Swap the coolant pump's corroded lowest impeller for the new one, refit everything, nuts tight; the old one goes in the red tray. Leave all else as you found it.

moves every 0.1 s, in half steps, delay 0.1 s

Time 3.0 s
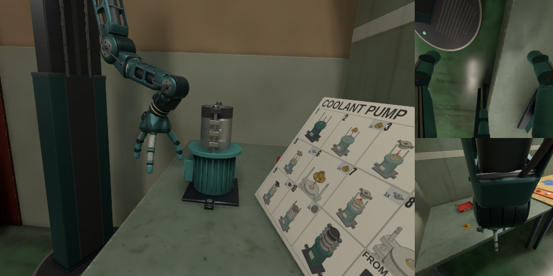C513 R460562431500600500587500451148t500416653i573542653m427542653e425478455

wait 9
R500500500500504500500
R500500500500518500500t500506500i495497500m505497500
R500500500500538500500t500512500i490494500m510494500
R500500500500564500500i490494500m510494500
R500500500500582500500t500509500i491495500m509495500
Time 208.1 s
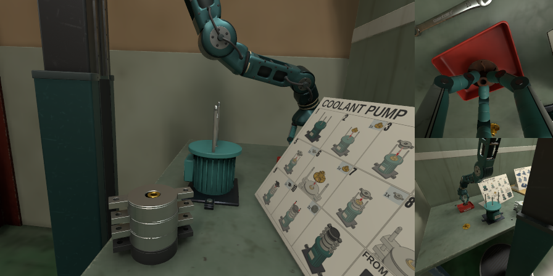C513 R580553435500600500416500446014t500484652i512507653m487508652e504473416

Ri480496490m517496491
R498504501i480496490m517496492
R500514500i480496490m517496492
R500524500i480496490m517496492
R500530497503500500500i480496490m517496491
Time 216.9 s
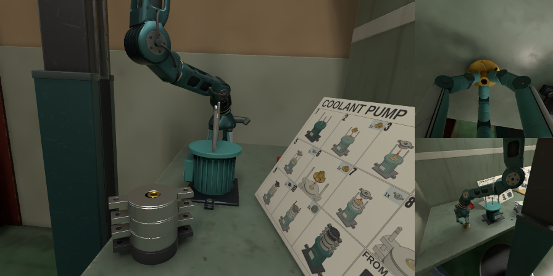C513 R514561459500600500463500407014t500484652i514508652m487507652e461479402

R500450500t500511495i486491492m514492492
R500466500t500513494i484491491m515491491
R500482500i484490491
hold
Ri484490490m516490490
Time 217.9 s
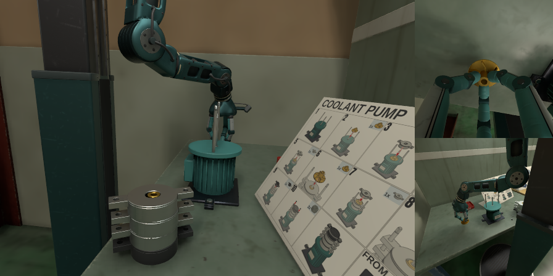C513 R513551459500600500463500407014t500485652i514508652m487507652e457479400

B464500488
B455501485
B447501482
B441501482
B436501481
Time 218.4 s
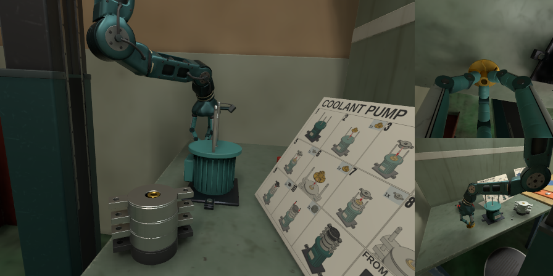C513 R493551452500600500459500409014t500485652i514508652m487507652e432479396

B432501480
B430502479
B430502478
B432502480
B435501483
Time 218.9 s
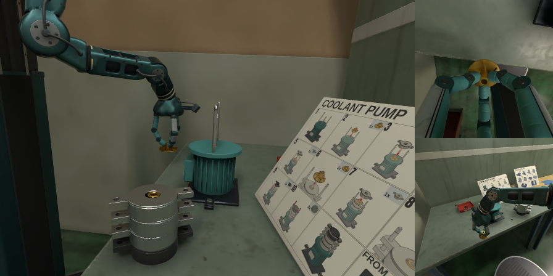C513 R461551444500600500452500412014t500485652i514508652m487507652e396479392

B439501484
B446501484
B454501486
B463501490
B472500493
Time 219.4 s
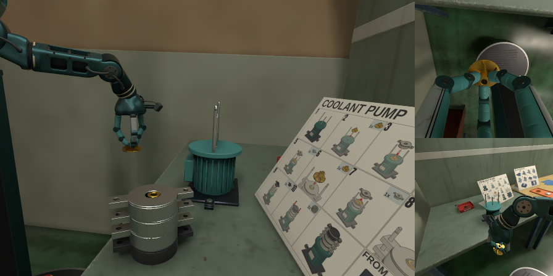C513 R434551439500600500447500415014t500485652i514508652m487507652e368479391

B483500496
hold
hold
R506498499 B500500500
R515486497
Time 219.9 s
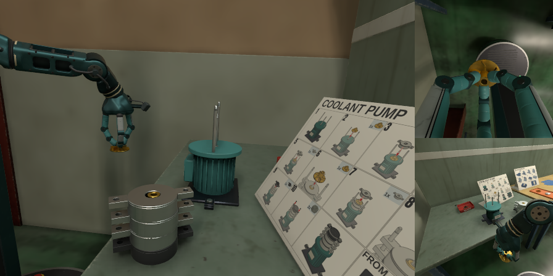C513 R429551438500600500446500416014t500485652i514508652m487507652e364479391

R523468493i484490491
R540446491
R557430490500502500500
R572416486
R579408484499502502500i484489491
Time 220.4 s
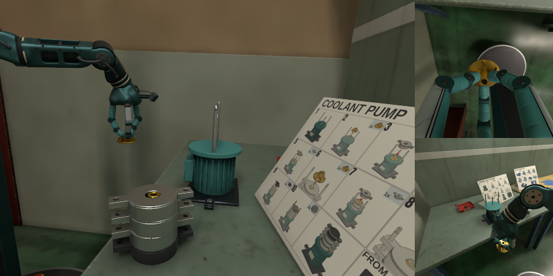C513 R439539436500600500445501416014t500485652i514508652m487507652e370480396

R582404484i484489491
R581404483500502500500i484489491
R583410477500502500500i484489490m516490490
R588416471499502502500i484489490m516490491
R594428460499502502500i484489490m516490491
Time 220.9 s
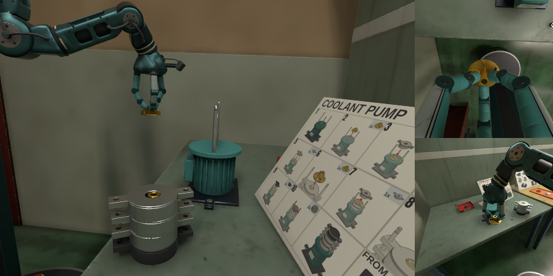C513 R460515431500600501444500417014t500485652i514508653m487507652e393479402

R598444448500504500500i484489490m515490491
R601462438i484489490m516490490
R600476429498502499500i484489490m516490490
R597486424498502499500i484489490m516490490
R594494422i484489490m515490490
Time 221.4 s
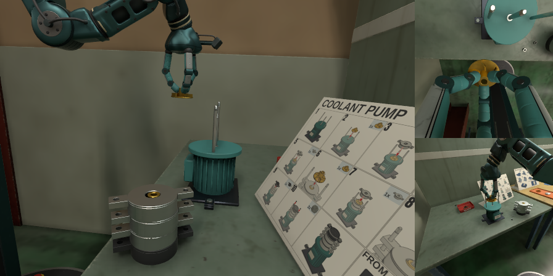C513 R486504415499600500442500418014t500485652i514508653m487507652e418470398

R585498430498502499500i484489490m515490490
R570498441498504499500i484489490m515490490
R551498459i484489490m515490491
R533500472i484489490m515490491
R516500487i484489490m515490491
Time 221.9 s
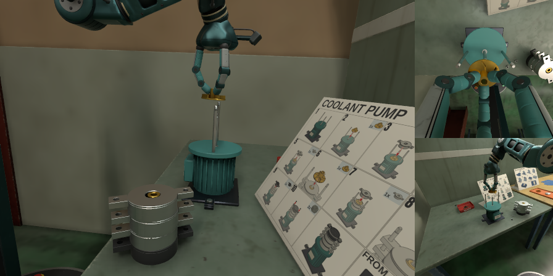C513 R505504400499600500441499420014t500485652i514508653m488507652e431460392

Ri484489490m515490491
R499498502i484489490m515490491
Ri484489490m515490491
Ri484489490m515490491
Ri484489490m515490491
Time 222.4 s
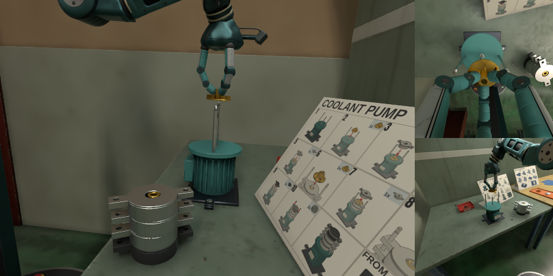C513 R506504399500600500440499420014t500485652i514508653m487507652e432460392

Ri484489490m515490491 E492500
Ri484489490m515490491 E468500
Ri484489490m515490491 E435500
Ri484489490m515490491 E404500
Ri484488490m515490491 E386500
Ri484488490m515490491 E387500
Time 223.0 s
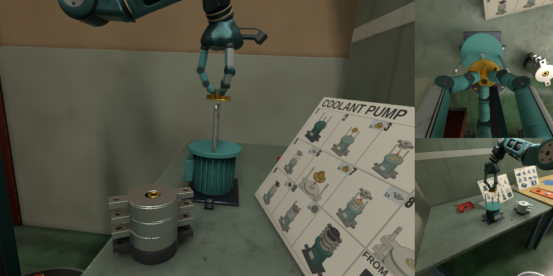C513 R506504399500600500440499420014t500485652i514508653m487507652e432460392

Ri484488490m515490491 E409500
Ri484488490m515490491 E443500
Ri484488490m515490491
Ri484488490m515490491
Ri484488490m515490491
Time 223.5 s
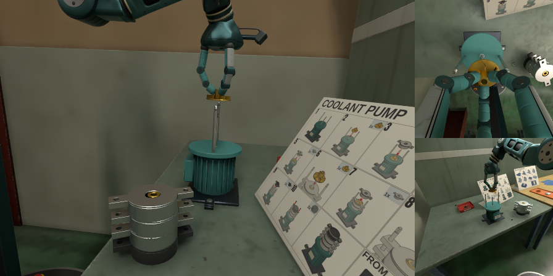C513 R506504399500600500440499420014t500485652i514508653m487507652e432460392

Ri484488490m515490491
Ri484488490m515490491
Ri484488490m515490491
R500502500i484488490m515490491
R498516502502500498500i484488490m515490491
R496530506502500494500i484488490m515490491
R494538506500500494500i484488490m515490491
R496534506500500494500i484488490m515490491
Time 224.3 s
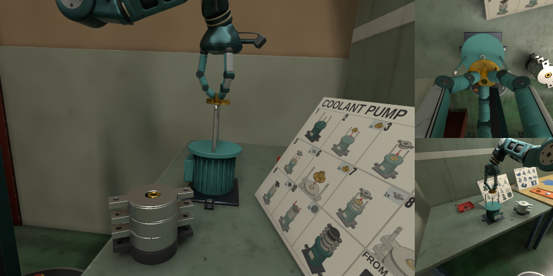C513 R506508399502600500440501420014t500485652i514508653m487507652e429462392

R498528504i484488490m515490491
R500520502i484488490m515490491
R500510500i484488490m515490491
Ri484488490m515490491
Ri484488490m515490491
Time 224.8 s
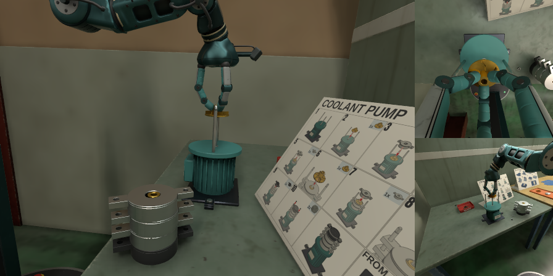C513 R505514400504600500440503420014t500485652i514508653m487507652e427463393

Ri484488489m515489490
R498502500i484488489m515489490
R500514500i484488490m515489491
R500528500i485488490m515489491
R500540500i485488490m515489491
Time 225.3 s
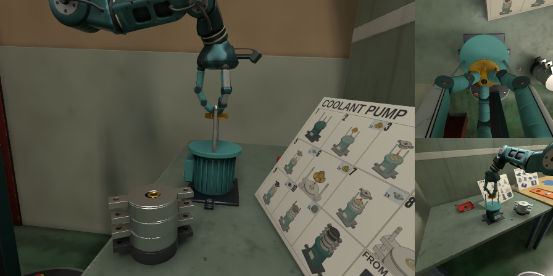C513 R505517400504600500440503420014t500485652i513508652m487507652e427464393

R498548500i485488490m515489490
R498550500i485488490m515489490
R498548500i485488490m515489491
R498542500i485488490m514489491
R498536498i485488490m514489491
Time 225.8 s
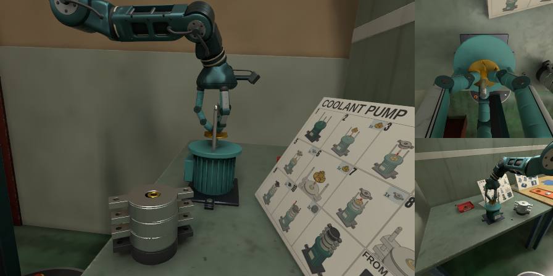C513 R505529400504600500440503420014t500484652i513508652m488507652e428463393

R498528498i485488490m514489491
R498518500i485487490m514489491
R498508500i485487490m514489491
Ri485487490m514489491
Ri485487490m514489491
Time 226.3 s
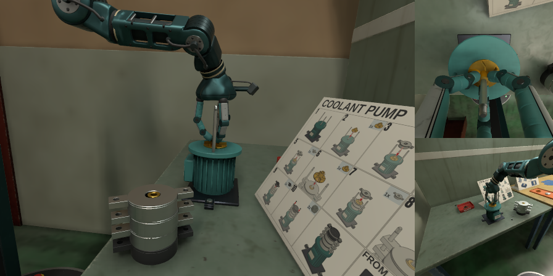C513 R505534400504600500440503420014t500484652i513508652m488507652e428463393

Ri485487490m514489491
Rt500509496i489491493m510492494
Rt500503499i497497498m503498498
Rt500499500i501500500m499500500
Rt500499500i501501500m499501500
Rt500498500i501501500m498501500
Rt500498500i502501500m498501500
Rt500494499i505503499m494503500
Rt500491499i507504499m492505500
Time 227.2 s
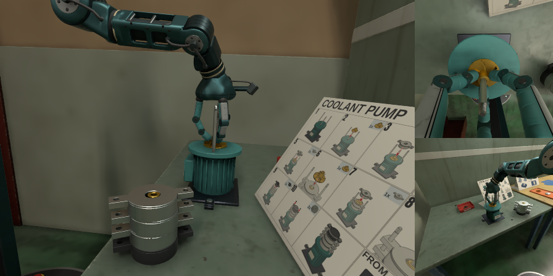C513 R505534400504600500440503420022t500480653i517510653m484509652e428463393

R502500500t500494500
Rt500497500i504502500
hold
hold
R500498500
hold
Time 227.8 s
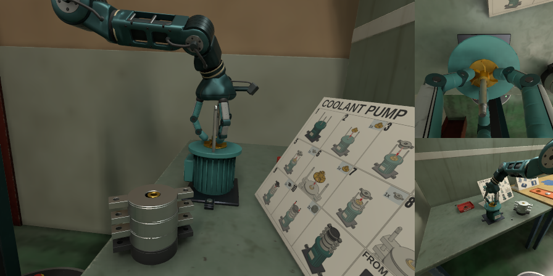C513 R505533400504600500440503420036t500474652i523513652m478513652e428463393

R500496500
R500488500500500504500
R500478500500500508500
R502466500
R500456500
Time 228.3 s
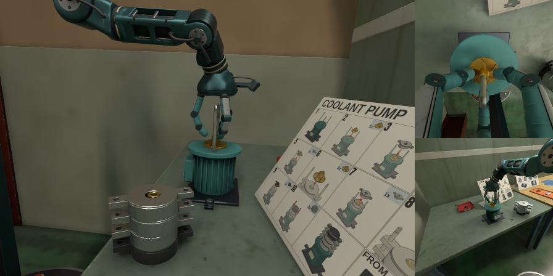C513 R505529400501600500440501420036t500474652i523513652m477513652e430462393

R498438500
R498422500
R500416498
R500422498
R500442500
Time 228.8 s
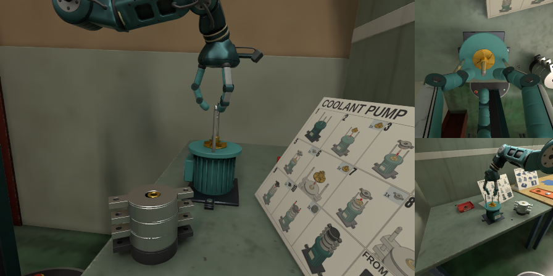C513 R505510400501600500440501420036t500474652i523513652m477513652e429462392

R500462500
R500482500
hold
hold
R496500484500508500500t500496500i503502500m497502500
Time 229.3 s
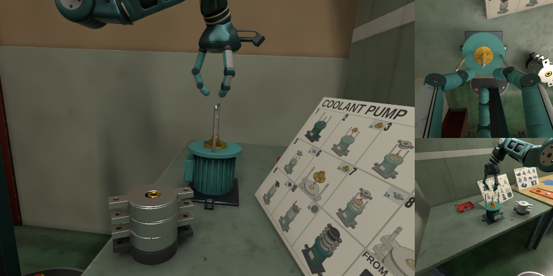C513 R505505400500600500440501420036t500474652i523513652m477513652e430461392

R491500466500516500500t500491500i508505500m492505500
R481500440500528500500t500486500i513507500m487507500
R475502420500536502500t500483500i515509500m485509500
R470502399500546502500t500482500i516509500m484510500
R466504387500554500500t500486500i513507500m487507500
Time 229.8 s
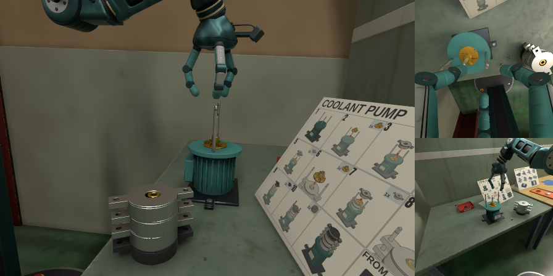C513 R500505383500600501421500439072t500455652i538522652m462522653e424465387

R462512383500556500500t500492500
R460528387498554502500
R458548395498552502500
R458564405498548500500
R457580417498542500500
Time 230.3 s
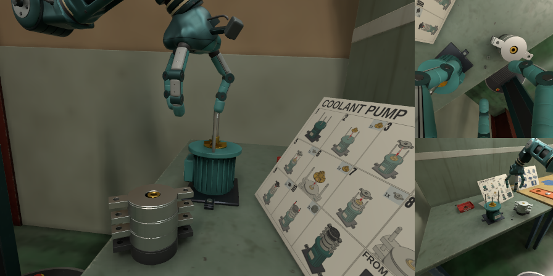C513 R489514354500600501401500483090t500447652i546527652m454527653e414469380

R461588429498538500500
R465584443498532500500
R471572455498524500500
R481552470498518500500
R488532480498512500500
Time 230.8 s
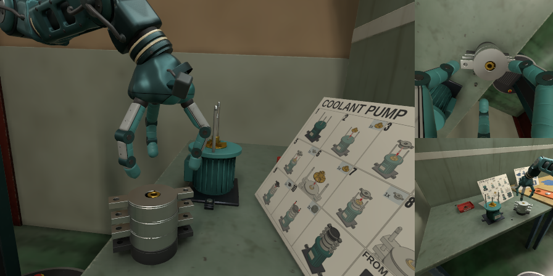C513 R481534340499600501400499509090t500447652i546527652m454527653e408471378

R494516490
hold
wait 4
R500500502
hold
hold
